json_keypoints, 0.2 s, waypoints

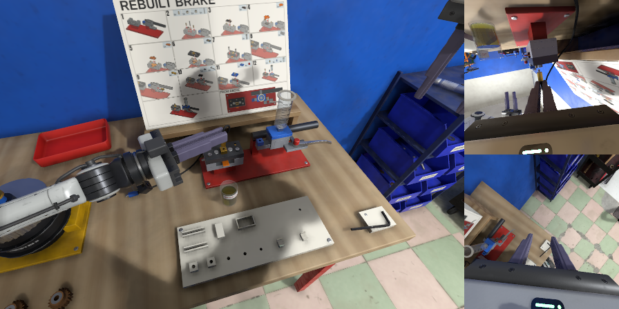R 455 -343 283, 19 -18 -97, -70 -71 0, 48. L 514 28 141, 50 -87 0, 87 50 0, 7. Base. Head 0 48. Camera 149 0 481, 67 0 -74, 0 -100 0
{"right": {"points": [432.5, -321.5, 399.1, 478.8, -319.2, 283.2, 430.7, -367.8, 283.2]}, "left": {"points": [454.6, 131.7, 141.1, 525.9, 34.3, 141.1, 503.0, 21.1, 141.1]}, "base": [0.0, 0.0, 0.000], "head": [0.000, 0.836]}

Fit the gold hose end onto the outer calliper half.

{"left": {"points": [454.8, 131.8, 139.0, 523.3, 32.7, 139.1, 505.6, 22.6, 139.1]}, "head": [-0.001, 0.836]}
